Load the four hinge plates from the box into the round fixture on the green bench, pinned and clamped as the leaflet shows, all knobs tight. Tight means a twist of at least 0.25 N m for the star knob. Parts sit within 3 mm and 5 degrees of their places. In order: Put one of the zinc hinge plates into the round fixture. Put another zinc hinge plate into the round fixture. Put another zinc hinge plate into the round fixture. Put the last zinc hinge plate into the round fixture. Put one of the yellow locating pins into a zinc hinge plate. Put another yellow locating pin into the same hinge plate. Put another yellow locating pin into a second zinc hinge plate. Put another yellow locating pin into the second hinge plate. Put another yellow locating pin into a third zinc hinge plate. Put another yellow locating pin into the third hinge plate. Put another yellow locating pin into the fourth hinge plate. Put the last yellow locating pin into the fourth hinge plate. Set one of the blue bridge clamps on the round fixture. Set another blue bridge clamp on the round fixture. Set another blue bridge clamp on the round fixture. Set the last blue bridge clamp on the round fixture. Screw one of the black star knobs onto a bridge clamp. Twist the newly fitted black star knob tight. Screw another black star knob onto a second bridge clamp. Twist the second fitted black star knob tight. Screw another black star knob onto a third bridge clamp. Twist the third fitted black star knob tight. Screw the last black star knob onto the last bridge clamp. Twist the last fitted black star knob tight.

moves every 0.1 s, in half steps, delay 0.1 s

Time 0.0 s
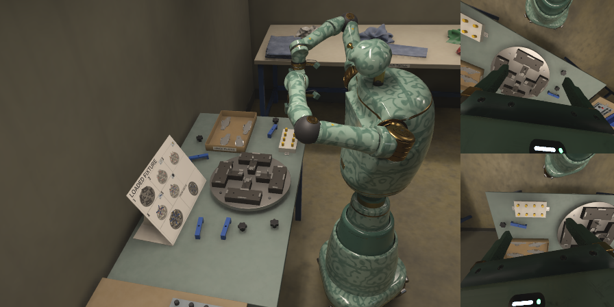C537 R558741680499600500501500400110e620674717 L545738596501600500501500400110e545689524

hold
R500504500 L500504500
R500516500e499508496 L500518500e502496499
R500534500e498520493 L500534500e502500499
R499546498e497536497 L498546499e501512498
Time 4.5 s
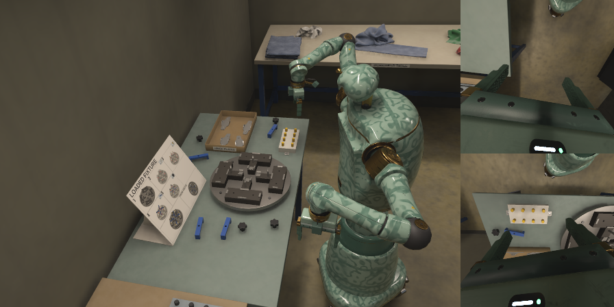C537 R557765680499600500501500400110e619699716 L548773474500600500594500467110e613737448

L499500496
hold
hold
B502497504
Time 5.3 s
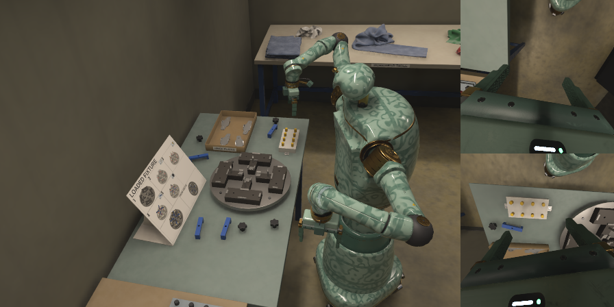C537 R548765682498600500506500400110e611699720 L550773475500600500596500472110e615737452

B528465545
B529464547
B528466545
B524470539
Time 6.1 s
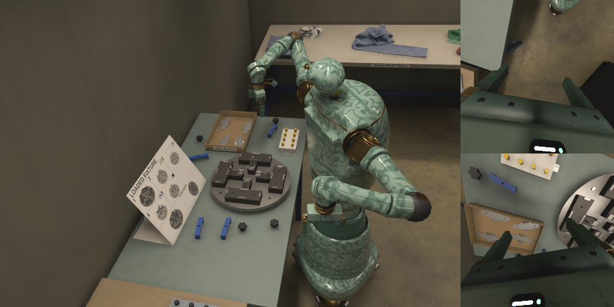C537 R508765684499600500527500404110e560699735 L554773482500600499600500493110e624737475

hold
hold
hold
hold
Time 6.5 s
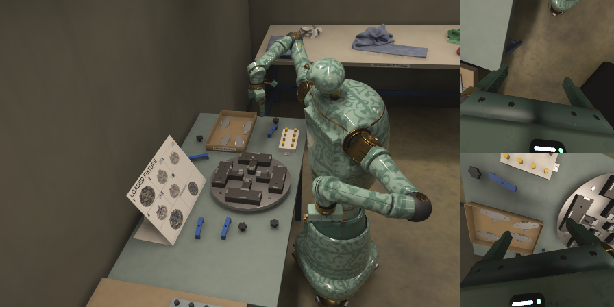C537 R508765684499600500527500404110e559699735 L554773482500600500600500493110e624737475

hold
hold
R495500503498506501500
R483502510495518503500e498518508
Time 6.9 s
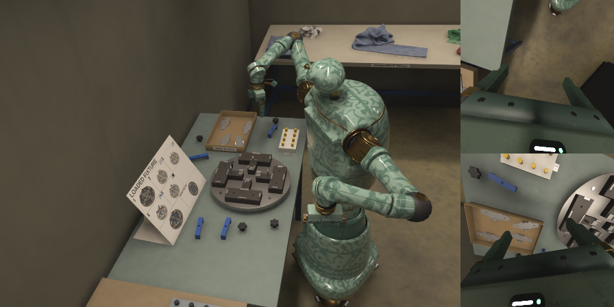C537 R508765684499600500527500404110e559699735 L554773482500600500600500493110e624737475

R466506519493536504500e494532515
R448514529489556503500e490548520
R435524538485574502500e485562523
R425536546484588500500e479574523
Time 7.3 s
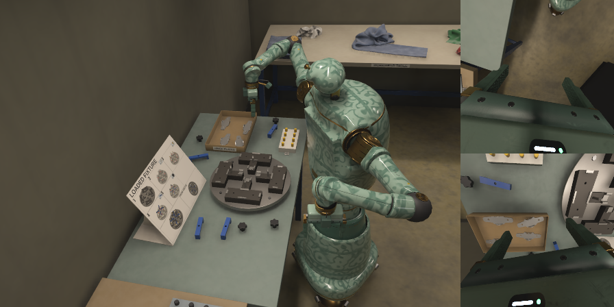C537 R500767689495600493495493400110e558705738 L554773482500600500600500493110e624737475

R420552550484598498500e472584519
R420568550486602492500e458588509
R421582544491604487500e446586500
R424590535496602484500e440582492
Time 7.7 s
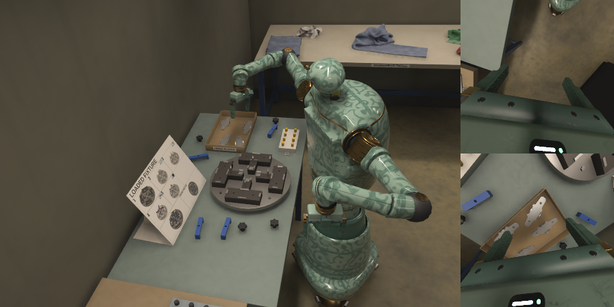C537 R482779699492599485430484431110e552722742 L554773482500600500600500493110e624737475

R430592526500596484500e435576482
R438588520507590483500e436564476
R448578515512580487500e440546471
R454562508515566492500e446532470
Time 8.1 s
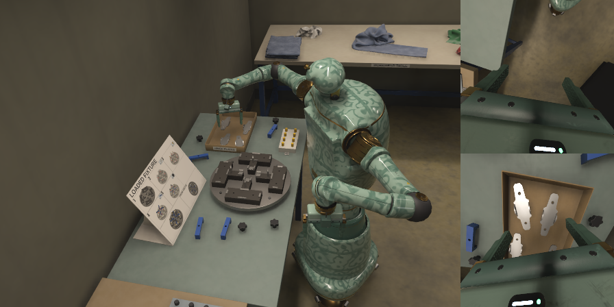C537 R468798704497599489400496493110e538739738 L554773482500600500600500493110e624737475

R463550504514552494500e456524473
R472534505513538497500e467516478
R482518503508524500500
R493506502504510501500
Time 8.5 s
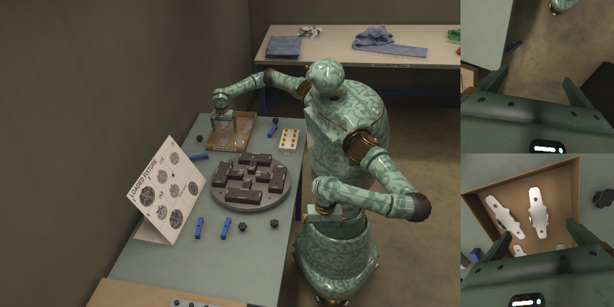C537 R460808705500600499404500528110e528744732 L554773482500600500600500493110e624737475

R500500500502502501500
hold
hold
R500500500500500500460
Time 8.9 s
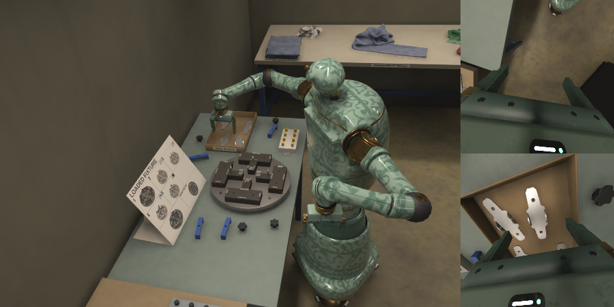C537 R460808705500600500405500530110e527745731 L554773482500600500600500493110e624737475

R500500500500500500460
R502500501500500500463
hold
hold
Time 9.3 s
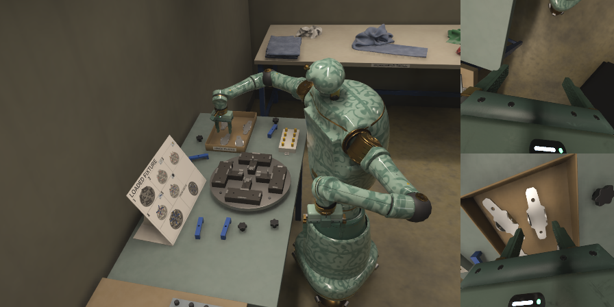C537 R460808705500600500405500530059e527745731 L554773482500600500600500493110e624737475

R500510500
R499526498
R499540498
R498548499500498500500
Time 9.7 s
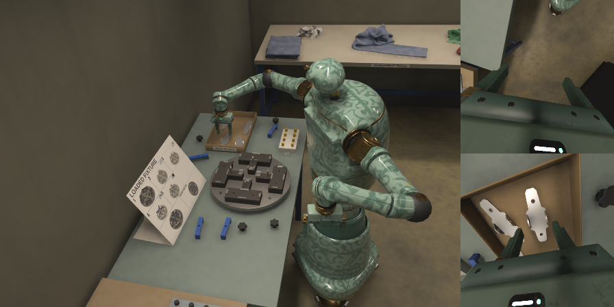C537 R460812705500600500405500530059e527746731 L554773482500600500600500493110e624737475

R500544500
R502534501
R502520499
hold
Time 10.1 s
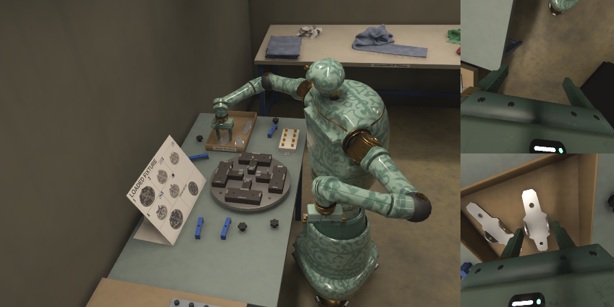C537 R459821705501600500404500529059e525749730 L554773482500600500600500493110e624737475

R500500500
R500500500500500500460
R500500500500500500460
R500500500500500500490
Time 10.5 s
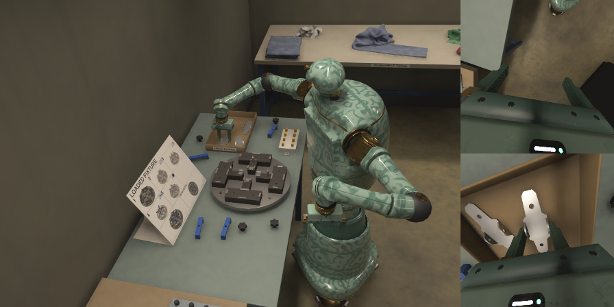C537 R459821705500600500404500530046e525750730 L554773482500600500600500493110e624737475

R500500500500500500490
R502498501500500500490
R500482500
R500458500
R505428491
R509406482
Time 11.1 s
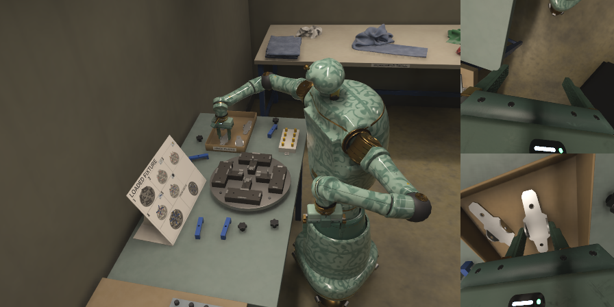C537 R459817705500600500404500529046e526748730 L554773482500600500600500493110e624737475

R518402466500498500500
R525408449
R527418433
R526430420500498500500
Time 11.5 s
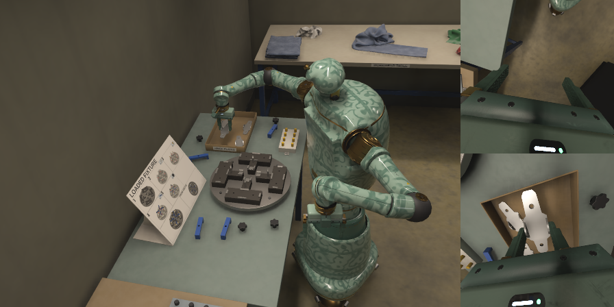C537 R463798698500600500404500529046e527743732 L554773482500600500600500493110e624737475

R525444409
R523454403498498499500
R518466397
R513476394501498498500
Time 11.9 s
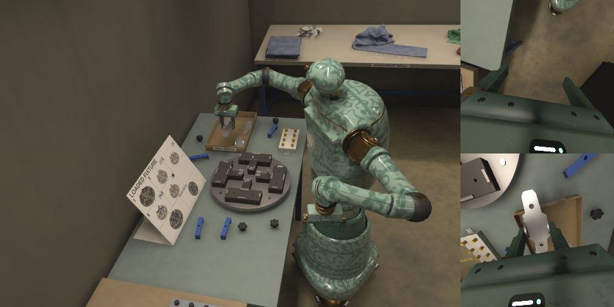C537 R469785679499600500404499527046e521741728 L554773482500600500600500493110e624737475

R505486391501498498500
R500492390498498499500
R493500392498498501500
R486506394499498502500
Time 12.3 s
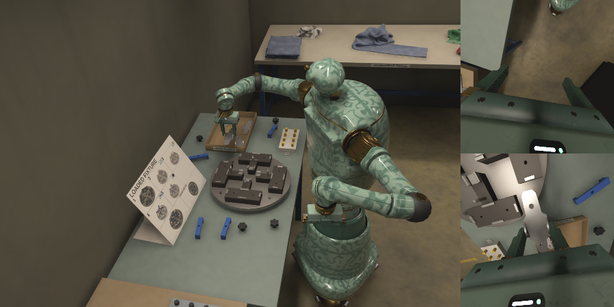C537 R470782656501600500404501526046e509743715 L554773482500600500600500493110e624737475

R479514397500498500500
R473520397
R466530405499498502500
R463540415
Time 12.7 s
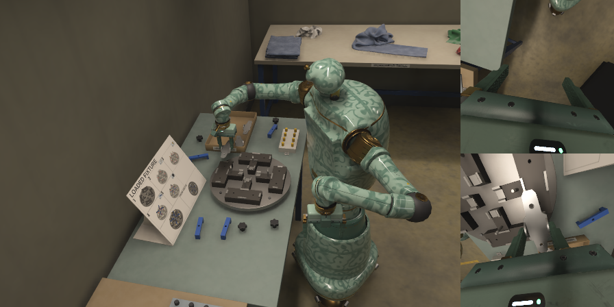C537 R466785633501600501403501525046e498745696 L554773482500600500600500493110e624737475

R472542438498498501500
R481538466e495512467
R491524487e499504489
R496508499
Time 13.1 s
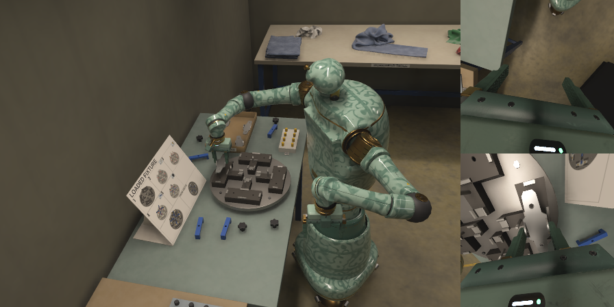C537 R460793619501600500403501524046e494748682 L554773482500600500600500493110e624737475

R499502502
hold
hold
R502508501
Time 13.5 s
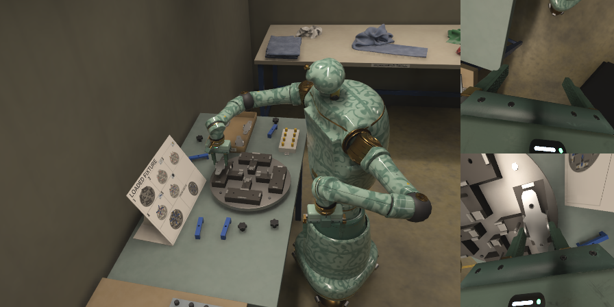C537 R459795619501600500403501524046e494748682 L554773482500600500600500493110e624737475

R502520499501500502500
R502530499
R502534499
R502532499
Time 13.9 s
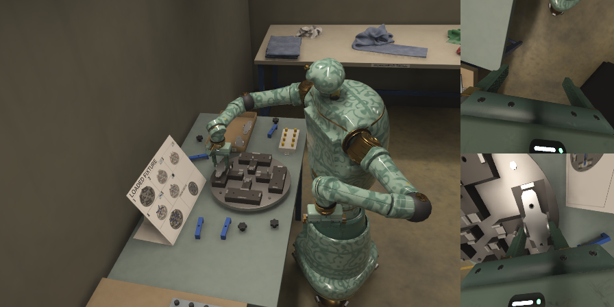C537 R459799619500600500403499524046e495751682 L554773482500600500600500493110e624737475

R500526500
R501516502
hold
hold
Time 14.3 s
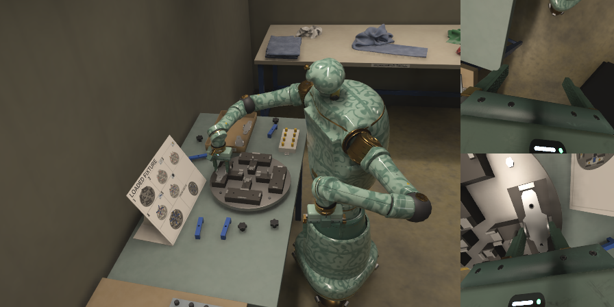C537 R459804618500600500403500524046e495754681 L554773482500600500600500493110e624737475

R500502500499500502515
R500502500499500502508
hold
hold
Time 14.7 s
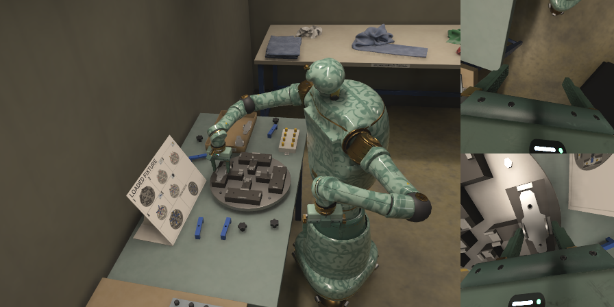C537 R459805619499600500403499524054e495754682 L554773482500600500600500493110e624737475

R502490501
R499466502
R503448511
R512456545
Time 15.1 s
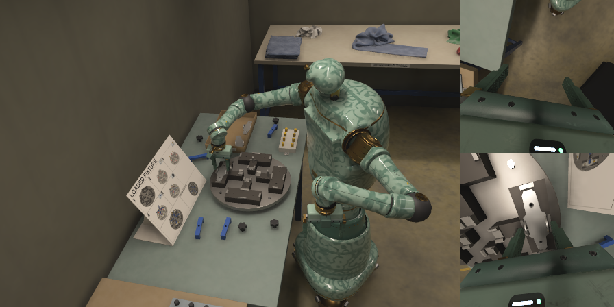C537 R459800619499600500403499524054e495752682 L554773482500600500600500493110e624737475

R519474580
R524490600
R526500607501502498500
R528506609e549504593
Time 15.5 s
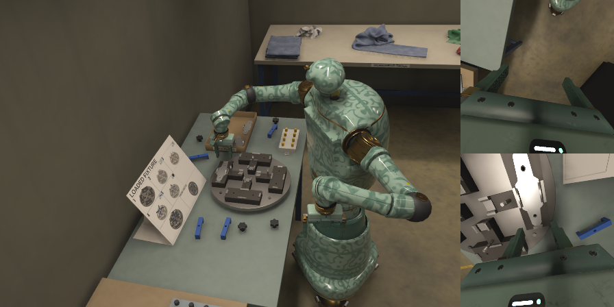C537 R463796636498600500403498524054e499748696 L554773482500600500600500493110e624737475

R528508609
R528510609501500498500
R528510609
R528510609501502498500
